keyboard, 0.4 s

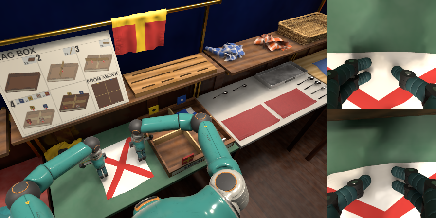R -117 989 620, -1 100 0, 47 1 -88, 30, tips 0 -24 146, 12 23 147, -12 23 147. L -299 989 522, 0 100 1, -47 -2 88, 29, tips 0 23 145, 12 -23 147, -12 -23 147. Base. Camera 1795, 1 71 70, 100 -2 0

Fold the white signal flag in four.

R> f3 x1 L> f4
